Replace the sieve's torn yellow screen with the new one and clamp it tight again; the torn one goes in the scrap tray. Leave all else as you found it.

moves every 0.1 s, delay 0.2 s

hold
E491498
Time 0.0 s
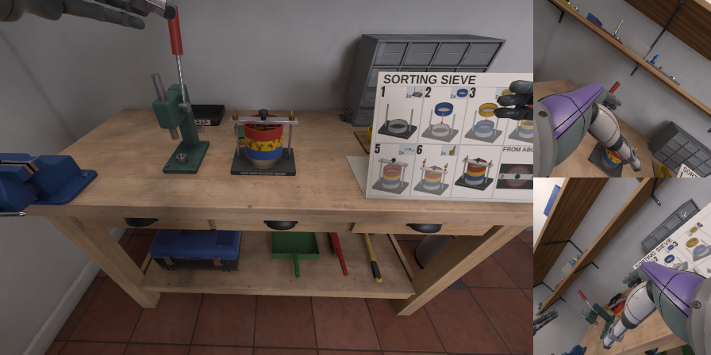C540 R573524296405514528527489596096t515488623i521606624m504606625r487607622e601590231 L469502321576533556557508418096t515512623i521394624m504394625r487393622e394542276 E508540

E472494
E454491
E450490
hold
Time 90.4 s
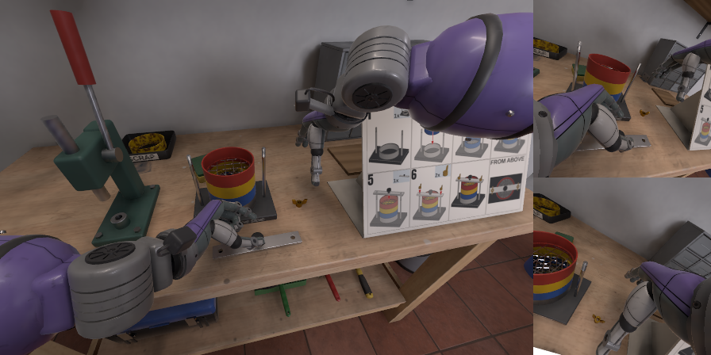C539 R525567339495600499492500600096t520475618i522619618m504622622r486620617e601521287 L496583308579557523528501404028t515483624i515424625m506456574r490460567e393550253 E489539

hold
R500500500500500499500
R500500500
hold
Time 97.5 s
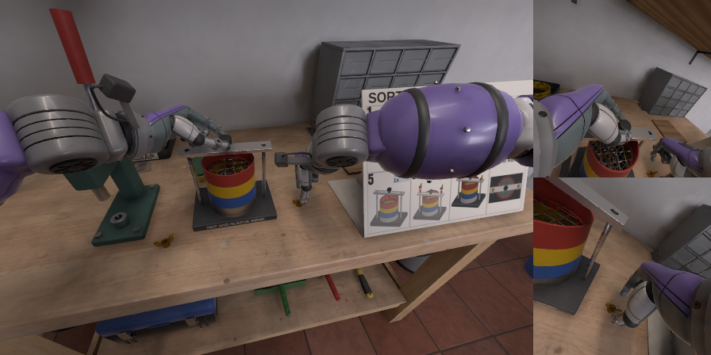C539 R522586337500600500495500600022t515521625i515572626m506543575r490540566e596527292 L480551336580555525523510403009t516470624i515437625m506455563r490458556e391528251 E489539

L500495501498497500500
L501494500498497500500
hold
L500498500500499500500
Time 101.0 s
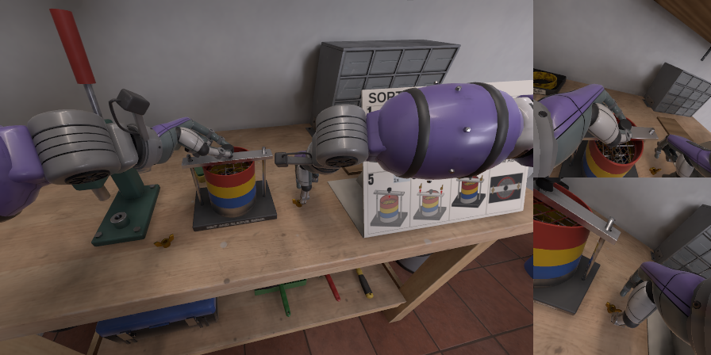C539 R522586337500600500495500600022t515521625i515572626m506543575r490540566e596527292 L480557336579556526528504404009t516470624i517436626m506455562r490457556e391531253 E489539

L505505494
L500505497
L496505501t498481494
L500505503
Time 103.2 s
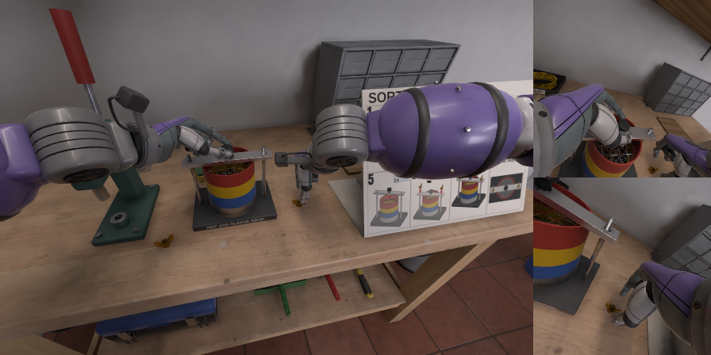C539 R522586337500600500495500600022t515521625i515572626m506543575r490540566e596527292 L481555336579556526528504404017t516475624i517430626m506456563r490457557e391532253 E489539

L477488478493495514500m500500506r500501505e493473482
L470494472491493518500r500500504e493473479
L466498469489492521500
L466504469487492522500m500500501
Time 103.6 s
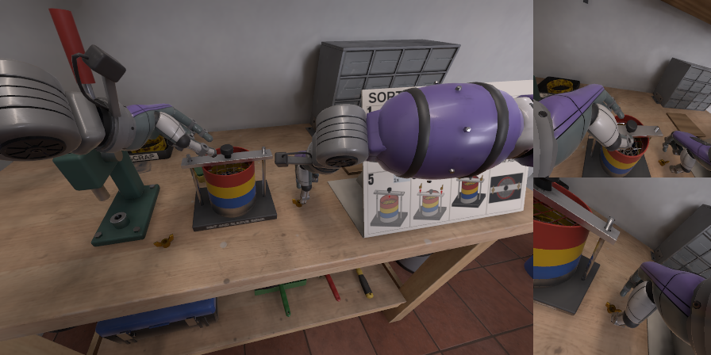C539 R522586337500600500495500600022t515521625i515572626m506543575r490540566e596527292 L474550330570566525532502405023t515479624i516427626m506456571r490460564e389523248 E489539

L469514472487492523500m500500501
L475523477487492523500
L481534482487491523500e512488516
L486543486487491523500e517489525
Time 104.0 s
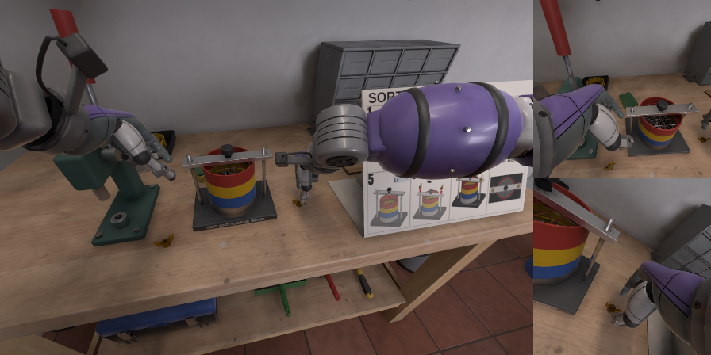C539 R522586337500600500495500600022t515521625i515572626m506543575r490540566e596527292 L460553317544588519543498410023t515479624i516427626m506456574r490460566e388515241 E489539

L489547489489492521500
L491546492491494517500
L494541495493496512500
L496537496496497508500
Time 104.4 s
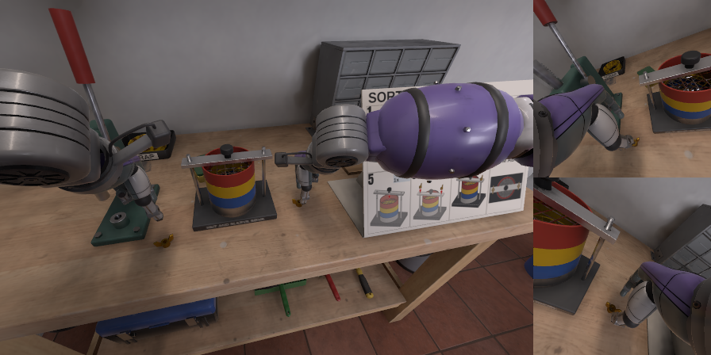C539 R522586337500600500495500600022t515521625i515572626m506543575r490540566e596527292 L451572310510599505556498417023t515479624i516427626m506456574r490460566e393512249 E489539

L499527498498498504500e508508513
L500519499
L500509500
hold
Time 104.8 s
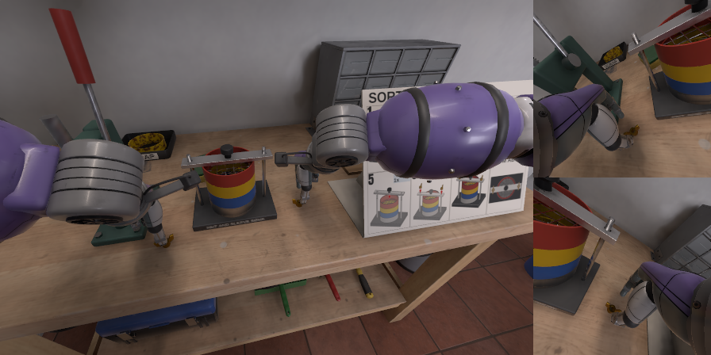C539 R522586337500600500495500600022t515521625i515572626m506543575r490540566e596527292 L449585308500600499559499419023t515479624i516427626m506456574r490460566e398517257 E489539

L500500500
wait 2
R500504500t500507500i500494500 L500504500t500495500i500506500
R500509500 L499508500501500501500
R500514501t500506500i500493500 L499512501t500495500i500506500
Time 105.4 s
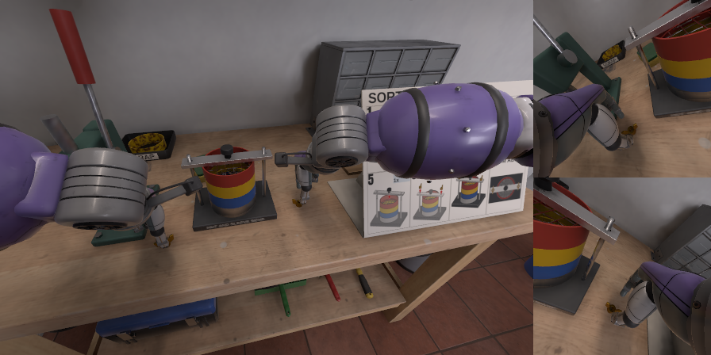C539 R522586337500600500495500600022t515521625i515572626m506543575r490540566e596527292 L449587308500600499559499419023t515479624i516427626m506456574r490460566e398518258 E489539

R500516501t500506500i500493500 L500514501501501500500t500496500i500506500
R500516500t500505500i500494500 L500514500t500496500i500506500
R500513500t500505500i501493500 L500512499t500496500i500507500
R500508500t500505500i501493500 L500507500t499496500i500507500
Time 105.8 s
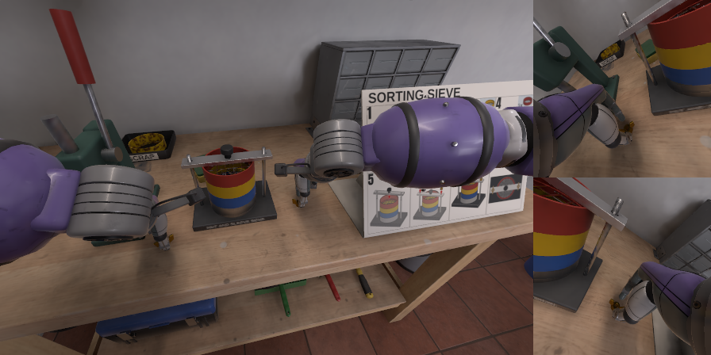C539 R522591337500600499495501600011t515528625i515564626m506543575r490540566e596529292 L449592309499600500559501419014t515474624i516434626m506456574r490460566e398520259 E489539

Rt500501499i501496499 Lt499496500i500507500
Rt500506498i500494498m500500499r500500499 Lt500496500i501508499
R500501499500500499500t500510497i501490496m500500497r500500497 Lt500499500i501506499
Rt501513496i502488496 Lt501495498i502508497m500500499r500500499
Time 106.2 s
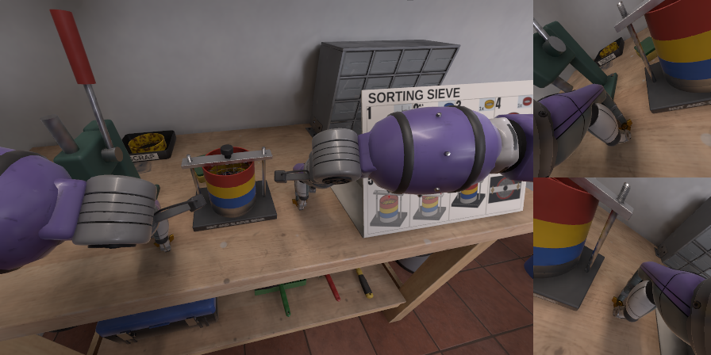C539 R522595338500600500495500600005t515531625i516559626m506543575r490540566e596531293 L449594309500600501559501419006t515469625i515440627m506456574r490460566e398522260 E489539

R500500500m500500497r500500497 Lt501490497i502512496m500500497r500500497
R500494500t502513496i502488496m500500497r500500497 Lt501487496i502513495
R500487501t501511497i501490496m500500497 L501500499m500500497r500500497
R499479501500501500500t501507499i501493498m500500497r500500497 L500495499i502513496m500500497r500500497
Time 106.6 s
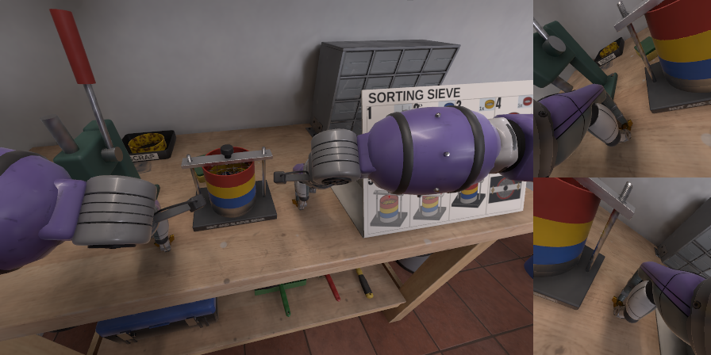C539 R522595337500600500495500600003t515533624i516559626m506543571r490540563e595531293 L449595309500600501559501419004t515469624i516443626m506456572r490460564e398522260 E489539

R497473501500502500500t500506499i501494498m500500497 L500487500m500500497e500489497
R493466500500505500500m500500497r500501498 L501478502500502500500t501492498i501509497m500500497r500500497
R490461501500507500500 L502472504500504500500t501495499i501506498m500500497
R486455503500510500500r500501500e480475508 L504464508500509500500m500500497r500499498
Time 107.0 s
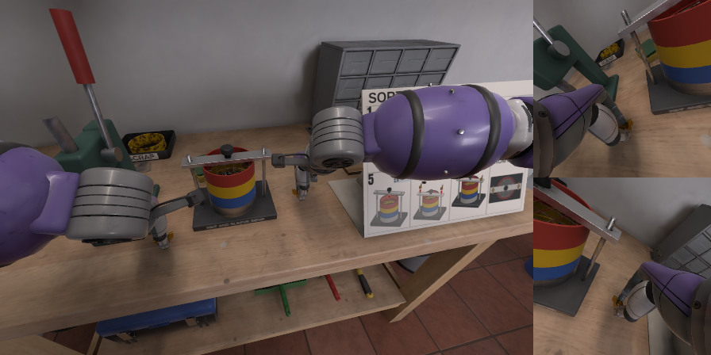C539 R522585337500600500497500600004t515532625i516559626m507544567r490540560e595528293 L449591308500600501558501419004t515468624i516443626m506456569r490460561e398520259 E489539

R483453503500512500500t501508498i501493498r500501500e474472509 L506459512499514500500t501494499m500500499
R479451503500513500500i501492498e470471509 L509454516500519500500r500499500
R478453503500513500500t501507498i501494498e467472508 L511451520500523500500
R474461504500512500500i501493498 L512451523500525500500
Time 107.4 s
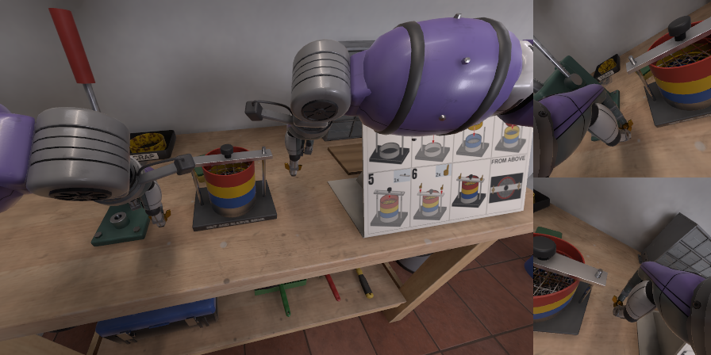C539 R515566338500600500513500599004t516533625i516559626m507544566r490542559e588518296 L451576312500600500545500411005t515469625i516443626m507456566r490459558e397513255 E489539

R473472505500511499500 L513455525500525500500t501492498
R475486505500509499500t499506498 L515464528500524500500t501491498i501507498
R479496504500506500500t499507498 L516472530501522499500t501493498i501506498m500500499
R488505502500503500500t500508497i502491497m500501499r500500499 L515488527500518499500t501492498i501508498r500499499e511498512
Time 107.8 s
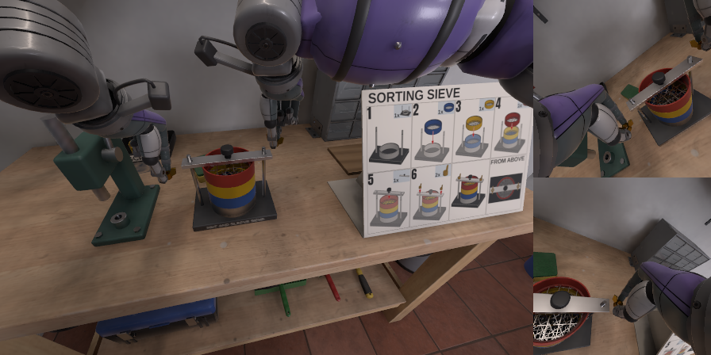C539 R505552340500600500530500596004t516533625i516559626m507544566r490542559e573508299 L456556322499600500511500401005t515469625i516443626m507456566r490458559e397507253 E489539

R495508501t500508498 L512498522501513500500t501491497i501509497e510501512
Ri501491497m500501499r500501498 L507505513501507500500t502490497i502511496m500500498r500499498
R500502500m500500499 L503508505501503500500t501491498i501509497
L500507501500501500500t501494498i501506498m500500499
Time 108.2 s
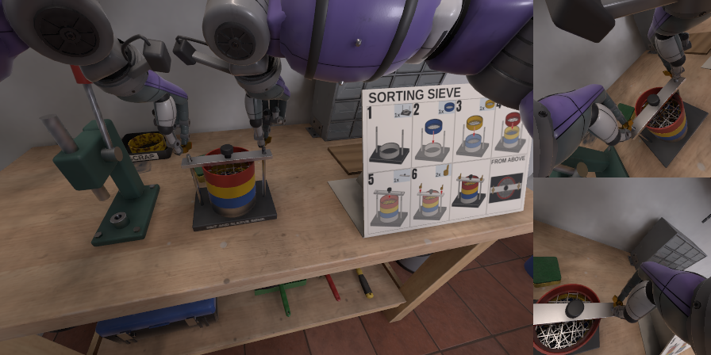C539 R500553341500600500533500594004t515533624i516558626m507545565r490542558e566508301 L462551333500600500488500401004t515468624i516443626m507456565r490458558e402506257 E489539

Rt501510497m500500499 Lm500500501r500501501
Rm500500499 Lm500500502r500501502
Rr500500499 Li501506498
Ri501491497m500500499
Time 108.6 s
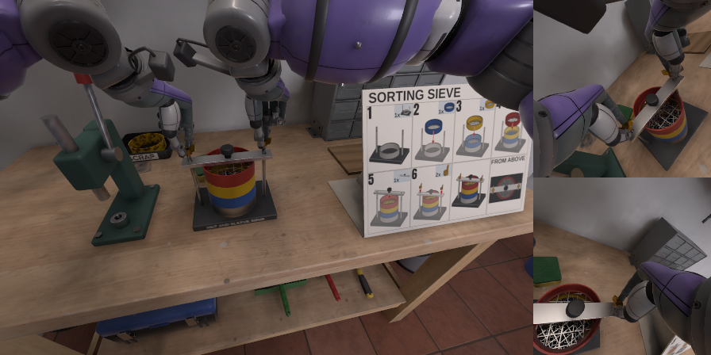C539 R500553341500600500533500594004t516533624i516558626m507545564r490543557e566508301 L463554333500600500486500401004t515469624i516443626m507456565r490458557e402508259 E489539

Ri502490497
hold
Rt500510497m500500499
hold
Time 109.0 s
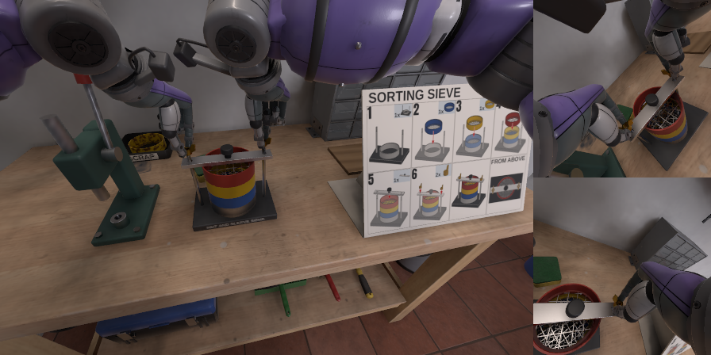C539 R500553341500600500533500594004t516533624i516559626m507545563r490543556e566508301 L462554333500600500486500401004t516469624i516443626m507456566r490458559e402508259 E489539

R499500500i501489496 L500499500
hold
Rt500511497
hold
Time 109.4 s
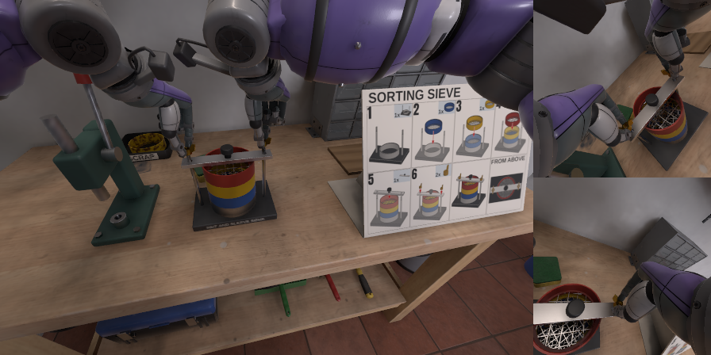C539 R500553341500600500533500594004t516533624i516559626m507545563r490543556e566508301 L462553333500600500487500401004t516469624i516443626m507456566r490458559e402508259 E489539

hold
R500501499i502488496 L499501500
R501503499t500512496 L499502501
R501504500 L499503502
R501504501 L499503502
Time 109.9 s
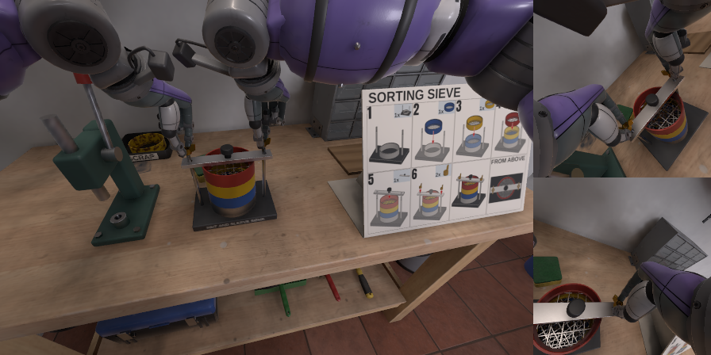C539 R500553341500600500533500594004t516533624i516558625m507545563r490543556e566508301 L462553333500600500487500401004t516469624i516443626m507456566r490458559e402508259 E489539

R500503501 L499503501
R499503499 L499503499
R500502499 L500503499
R501502499 L501503500
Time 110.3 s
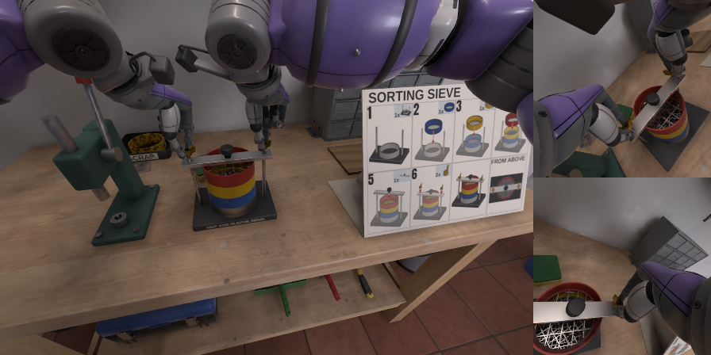C539 R500555341500600500533500594003t516533624i516559626m507545563r490543556e566509301 L462555334500600500486500401004t516469624i516443626m507456566r490458559e402508259 E489539

R501503500 L501503500
R500504500 L500503500
R500503501 L499503500
R500503500 L500503500
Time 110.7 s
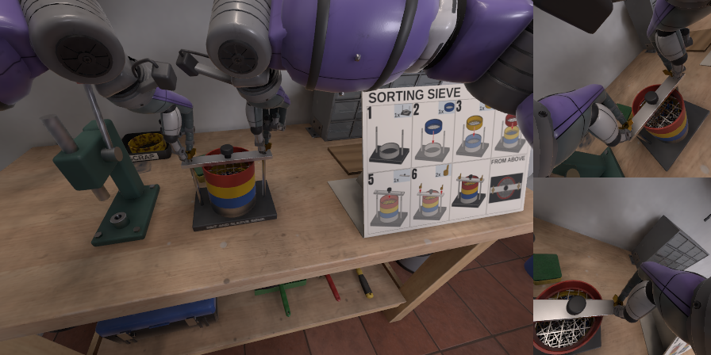C539 R500556340500600500533500594003t516533624i516559626m507545563r490543556e566509301 L462556334500600500486500401004t516469624i516443626m507456566r490458559e402509259 E489539

R500503500 L500503500
R500503500 L500503500
hold
Lt500493499i501507498
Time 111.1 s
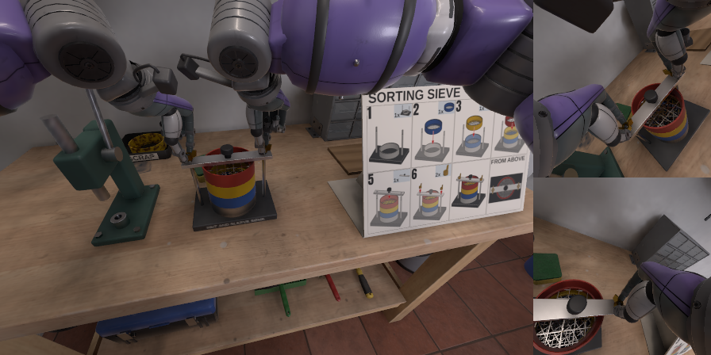C539 R500557341500600500533500594003t516534624i516559626m507545563r490543556e566510301 L462557334500600500487500401004t516469624i516443626m507456566r490458559e402510259 E489539

Lt500492498i501509497
Lt500491498i502510497m500500499r500499499
Lt501490497i502511496m500500498r500499498
R500500500 L500500500t501489497m500500497
Lr500500498
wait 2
R500500500 L500500500
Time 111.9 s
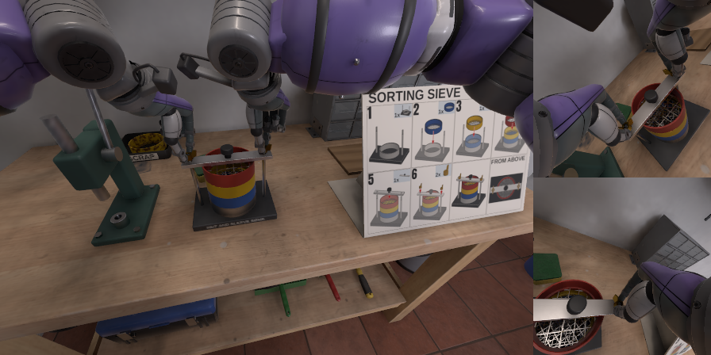C539 R500557341500600500533500594003t516533624i516559626m507545563r490543556e566510301 L462557334500600500487500401003t515468624i516443626m507456563r490457556e402510259 E489539

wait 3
Rt500508498i501491497 Lt500493498i501508498
Rt500502499i500497499 Lt500498499i500502499
Rt500499500i500501500 Lt500501500i500499500
Rt500499500i500501500 Lt500501500i500499500
Rt500498500i500502500 Lt500502500i500498500
Rt500498500i500502500 Lt500502500i500498500
Rt500494500i499508500m500500502r500499502 Lt500506500i499492499m500500502r500501502
Rt499489500i499512500m500499505r500499505 Lt500511500i499486499m500500504r500501505
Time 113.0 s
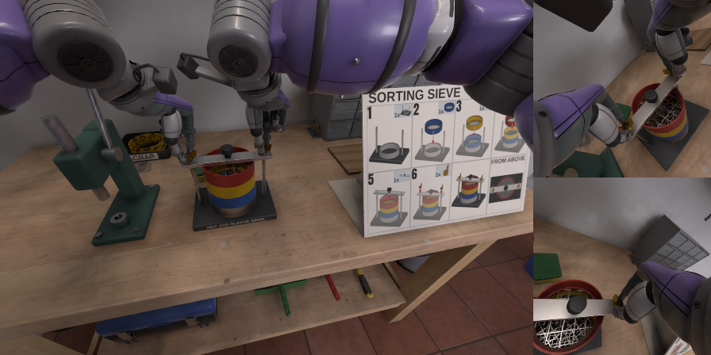C539 R500557341500600500533500594006t516531624i516561626m507545563r490543556e566510301 L462557334500600500487500401007t515470624i516441626m507456563r490457556e402510259 E489539

Rt500489500i500512499m500499504r500497506 Lt500511500i499486500m500501504r500501506
Rt500493500m500499507r500498506 Lt500507500m500501507r500501506
Rt500497500i500503500m499500506r500499505 Lt500502500m500501507r500501505
Rm499500506
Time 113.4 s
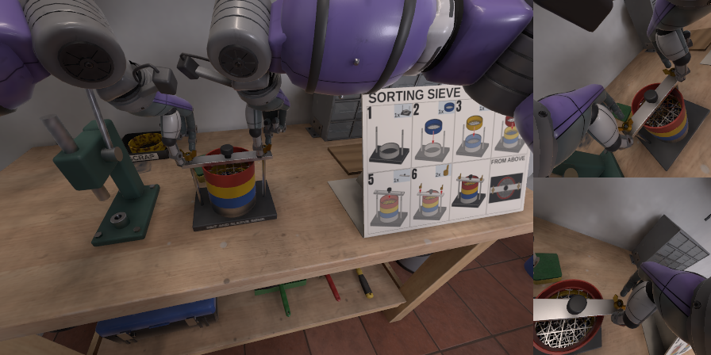C539 R500557340500600500533500594023t515520624i515573625m507544567r490540561e566510301 L462557334500600500487500401024t515481624i515427625m507456567r490459561e402510259 E489539

R501500498r500500502 L502500497r500500502
R504499488m500500502r500500501 L509499487m499499501r500500501
R506498477500498501500 L513498477
R504498473500489500500 L508498474
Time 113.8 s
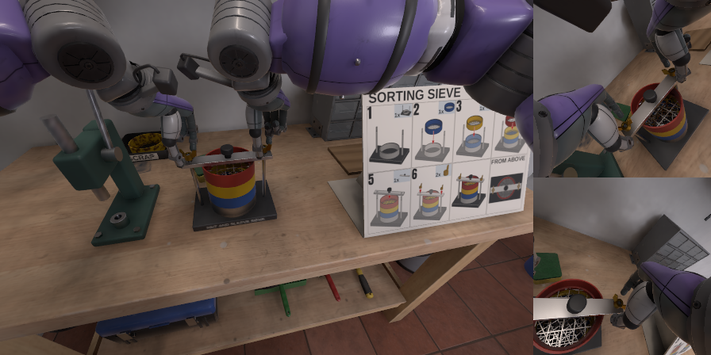C539 R501557340500600500533500594026t515519624i515575626m506543573r490540565e566510301 L462557333500600500487500401026t515482624i515425626m507457573r490460565e402510259 E489539

R498500477500481500500 L498499476
R490501486499476500500 L486500484
R485500495499475500500 L479500494
R486500508500475500500 L478501507i499503499e493501491
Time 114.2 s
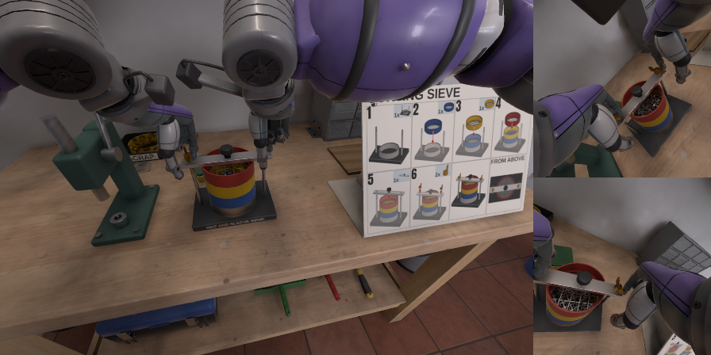C539 R501557330500600500516500599027t515519624i515577626m506543574r490540566e572510300 L464556323500600501486501401027t515482624i515423626m506456574r490460566e399509256 E489539

R492501518500475500500i501499500 L485501516
R504501522499475500500 L496501521
R515501521499475501500 L507502521i499498500
R524501514500476501500 L518501512
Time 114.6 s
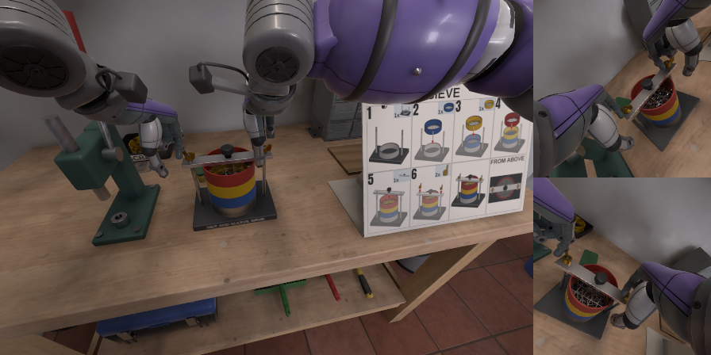C539 R497557334501600500479500598025t515519624i515574625m506543574r490540566e577513300 L458556326500600500486500401025t515482624i515427625m506456574r490460566e396510252 E489539

R528501505500476501500 L523500501500498500500
R524500493500476500500 L520499489500492500500i500498500
R516500486500475500500e526507485 L514500482500486500500
R504500484500476500500 L502500480500483500500
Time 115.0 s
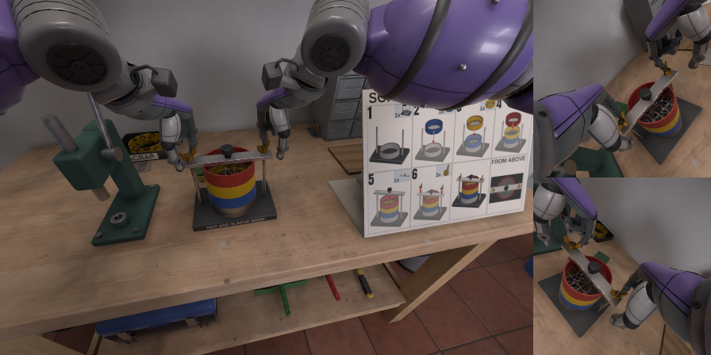C539 R506557338500600500446500584026t515519624i515576626m506543574r490540566e589518295 L464557329500600500489500401026t515482624i515425625m506456574r490460566e401509258 E489539

R494500486500478500500 L492500483500483500500i500502500
R483500492499486500500 L484500492500482500500i500504500e501492496
R478500501 L480501504499482501500
R482501512 L487500516499482501500
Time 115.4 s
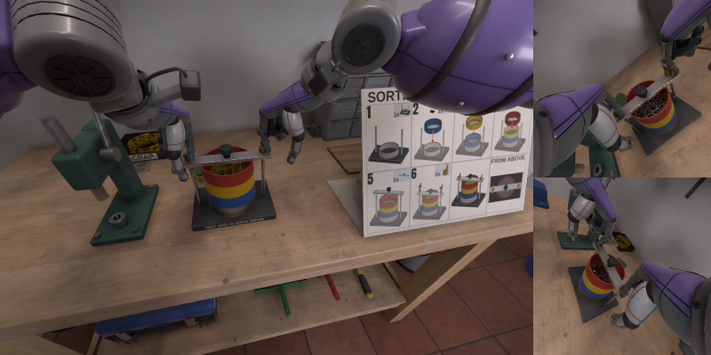C539 R507556332500600500422500563026t515519624i514575625m506543574r490540566e595521291 L465557322500600500512500401027t515482624i516424625m506456574r490460566e402506258 E489539

R492502520500500500500 L497502522499482500500
R504501521 L511502522500482500500i499498501
R514501516i500501500 L520501515500483500500
R520500506i500502500 L525500504500483501500
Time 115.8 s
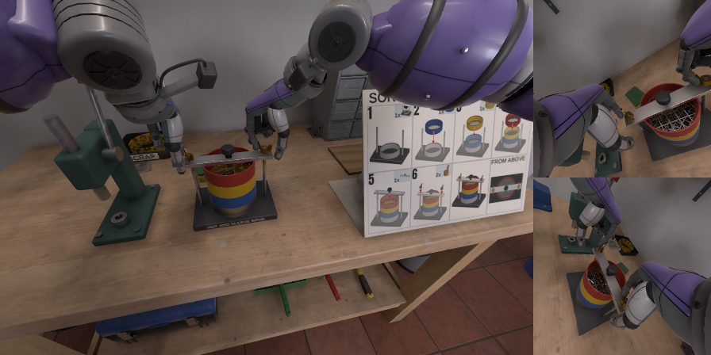C539 R501557337500600500421501561025t515519624i515574625m506543574r490540566e590521296 L461557327500600500535500406025t515482624i515427625m506456574r490460566e407504261 E489539

R521500496 L524500494500482501500e531488514
R515500486 L516500485501482500500e523489508
R506500480i499498499 L504499482501483500500
R493500480 L492500485500483500500i500503499
